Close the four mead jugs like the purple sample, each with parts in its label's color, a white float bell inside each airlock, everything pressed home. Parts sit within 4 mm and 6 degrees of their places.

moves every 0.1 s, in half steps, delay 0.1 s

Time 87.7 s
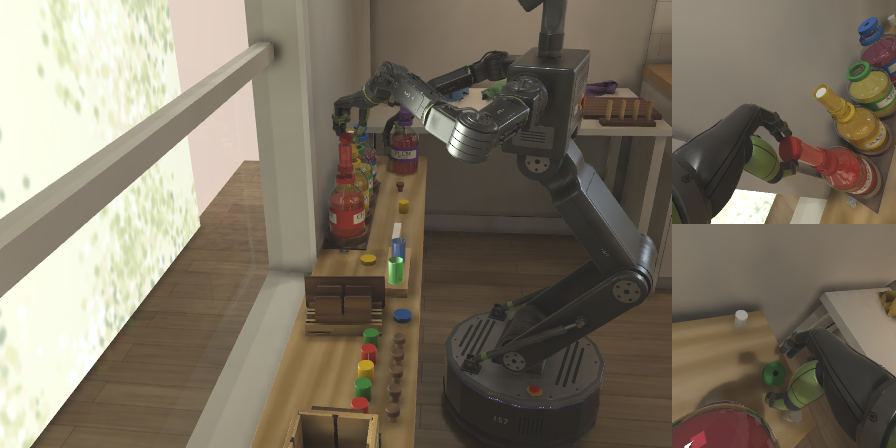C525 R542685812492599485447509585065t515507624i524587625m506587625r490540566l479540559e633615806 L499623650472596503565521427035t515480624i524431626m506430625r490458556l478458551e565600567

hold
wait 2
L503496503
hold
L503496503
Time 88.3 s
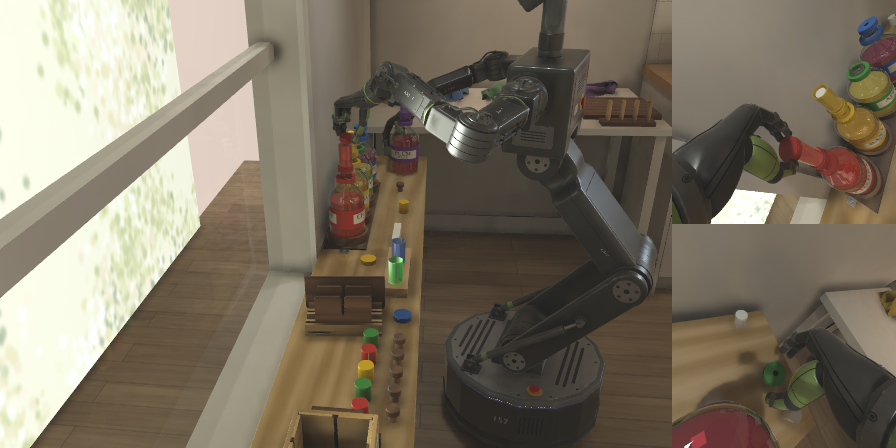C525 R542685812492599485447509585065t515507624i524587625m506587625r490540566l479540559e633615806 L499623651472596502565521427035t515480624i524431626m506430625r490458556l478458551e565600567

hold
hold
hold
L499504498501500504500
L497510497502500506500
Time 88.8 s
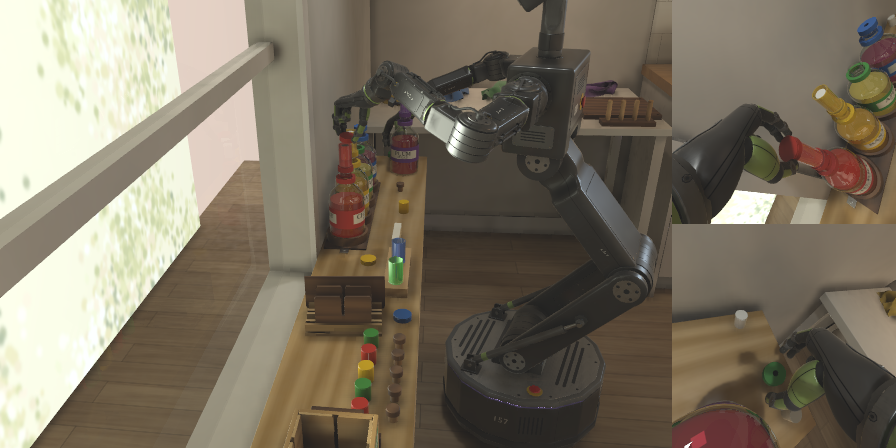C525 R542685812492599485447509585065t515507624i524587625m506587625r490540566l479540559e633615806 L499623651472596503565521427035t515480624i524431626m506430625r490458556l478458551e565600567

L497512497501500504500
L500510500
L498504505
L493500511497500499500
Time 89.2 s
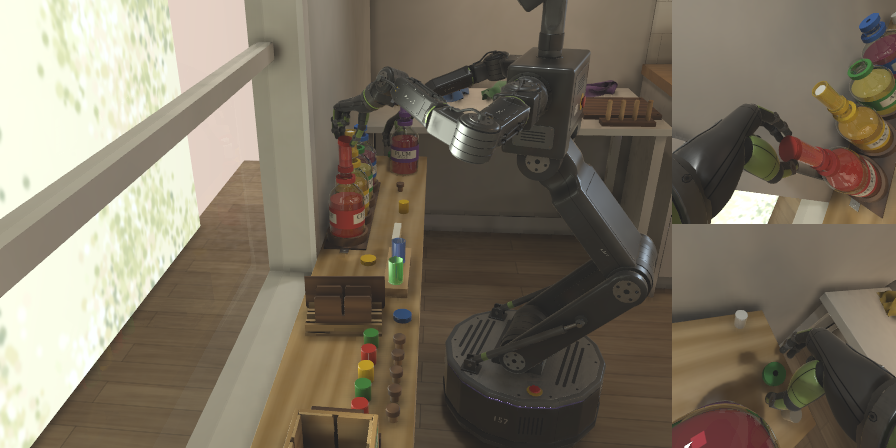C525 R542685812492599485447509585065t515507624i524587625m506587625r490540566l479540559e633615806 L498626651470595503565523427035t515480624i524431626m506430625r490458556l478458551e566600567

L493500511488500489500
L496502508481500481500t503483497r500499500
L501504504481500483500
L504506501485500486500
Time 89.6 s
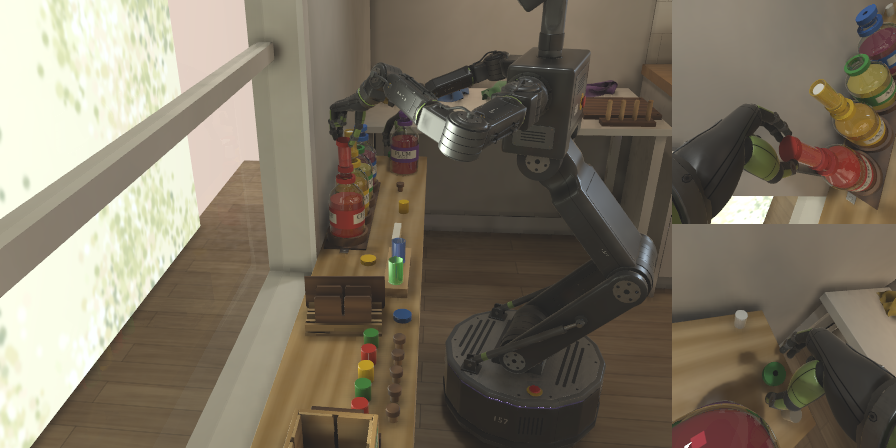C525 R542685812492599485447509585065t515507624i524587625m506587625r490540566l479540559e633615806 L497627652479597494566510426035t516480624i524430626m506430625r490458556l478458551e558600572

L504502499491500493500
hold
hold
hold
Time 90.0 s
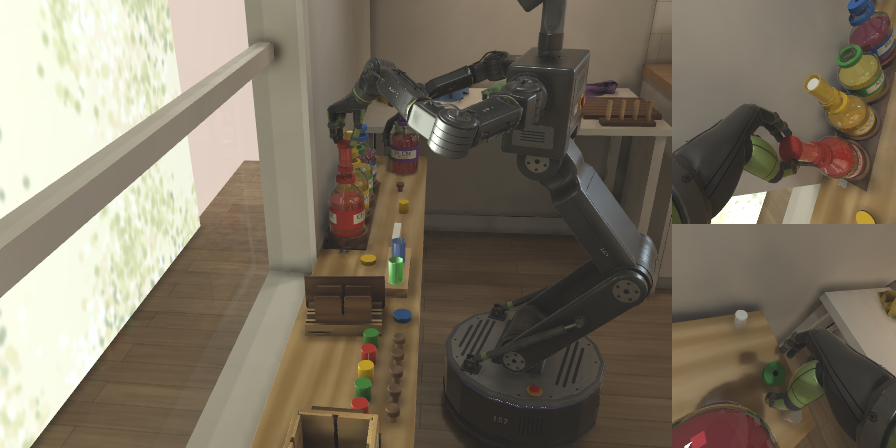C525 R542685812492599485447509585065t515507624i524587625m506587625r490540566l479540559e633615806 L497627652483598489567503425035t516480624i524430626m506430625r490457556l478458551e556600574

hold
L503500501t500491499i499505499m500503499
L503504501t500499500i500501500m500501500
L502504499t500502500i500498500m500498500
L502504499t500504500i500496500m500496500
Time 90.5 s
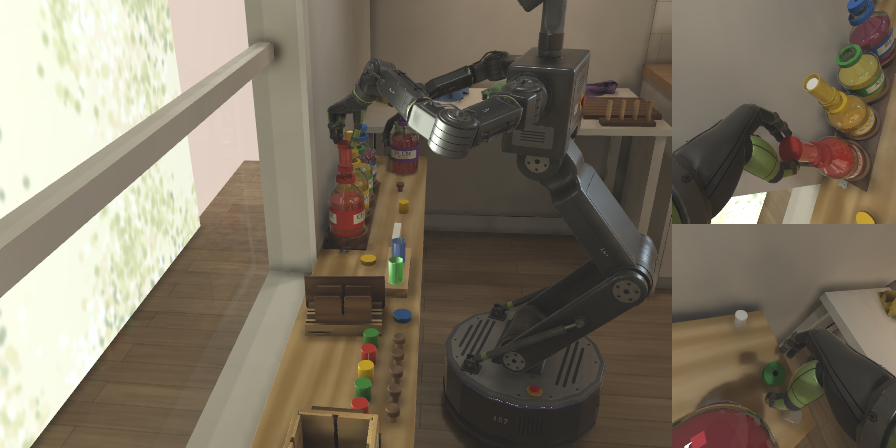C525 R542685812492599485447509585065t515507624i524587625m506587625r490540566l479540559e633615806 L497628652483598489567503425038t516482625i525429626m506429625r490457556l478458551e556600574

L502502499t500509500i500487500m500489500r500501502l500501501
L502496499i499488499m500490500r500501504l501503503
L502490499t499503499i499493499l501502505
L504484501m500498500r500501506
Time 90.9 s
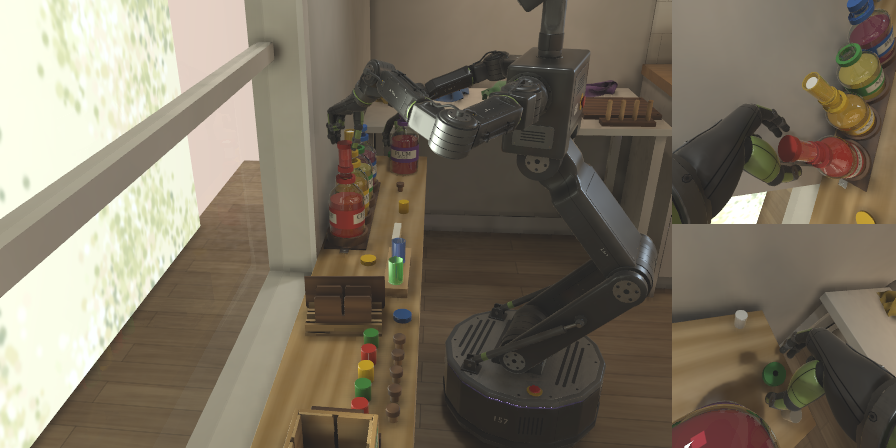C525 R542685812492599485447509585065t515507624i524587625m506587625r490540566l479540559e633615806 L497628652483598489567503425057t516490625i524417625m506419625r490458560l479461554e556600574

L503472501503500497500t499499500i500501500l500500502e498490505
L505464496506500492500r500501504l500500502
L519474476510500486500r500500502
L534490458514502480500r500500502l500500502
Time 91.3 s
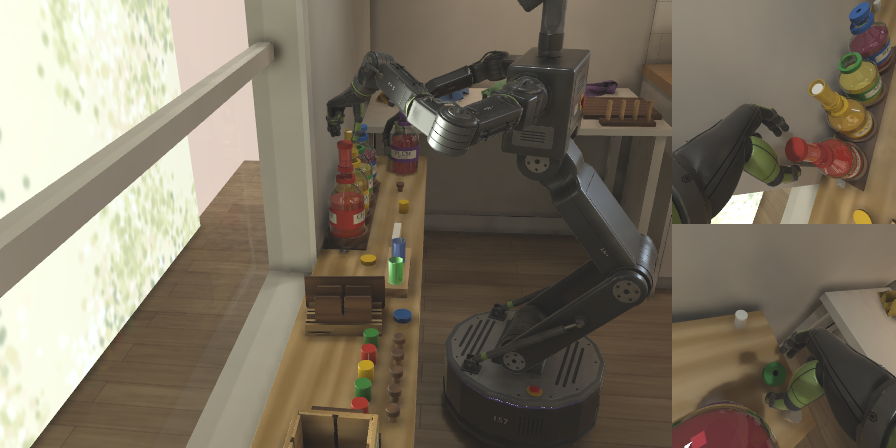C525 R542685812492599485447509585065t515507624i524587625m506587625r490540566l479540559e633615806 L499623650489599492567502425056t515489624i524418625m506418625r490460565l478461557e557598573

L530502464513500483500
L516510480510500486500l501500502
L506518494506500492500
L502526499
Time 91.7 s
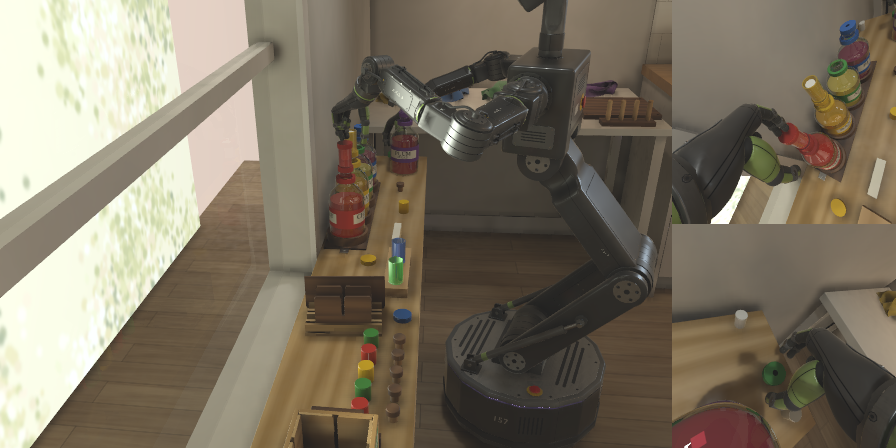C525 R542684812492599485447508585065t515507624i524587625m506587625r490540566l479540559e633615806 L503625645500600500567500425056t515489624i524418625m506418625r490460566l479461559e563599569

L503538501
L504552499m500499501
L503552497m500498502
Li500497502
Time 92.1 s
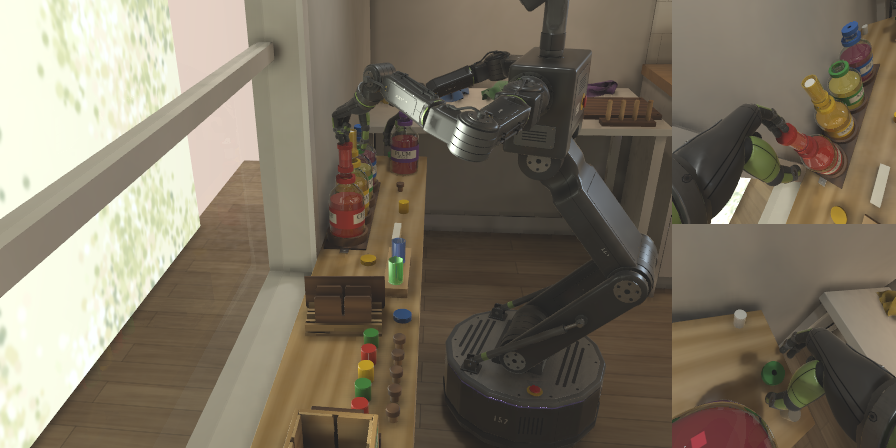C525 R542684812492599485447508585065t515507624i524587625m506587625r490540566l479540559e633615806 L503627646496600504567506426054t515489625i523420624m506421624r490460566l479461560e564600567

Lm501496503
Li501497502
R494504500t500505500i499495500m500495500 L501540497i501496502m501495503
R494520502 L501504497
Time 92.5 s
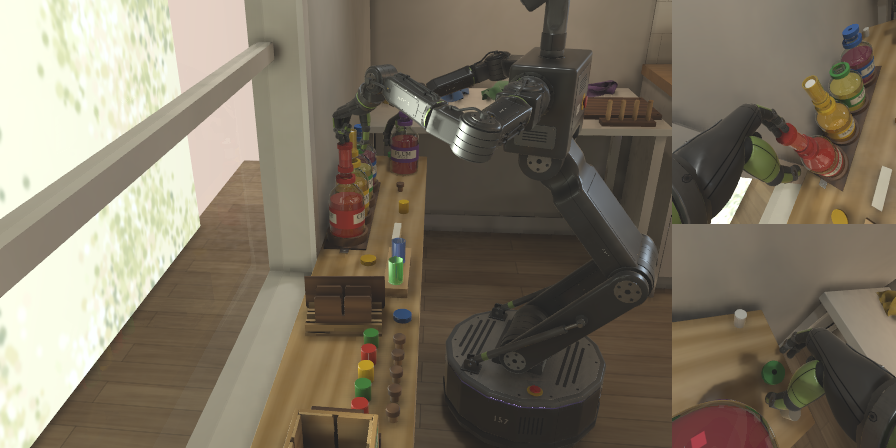C525 R542685812492599485447508585063t515508624i524585625m506586625r490540566l479540559e633615805 L503627645495600505567507426054t515489625i523420625m506420624r490460566l479461560e565600567

R492538503t500505500i500495500m500495500 L504470494i501496501m501495503
R495538504t500504500i500495500m500495500 L525462468
R501524502t500504500i500495500m500495500 L550476436i500501499m500501499
R508508497t500504500i500495500m500495500 L563510421i499502499m499503498e584514456
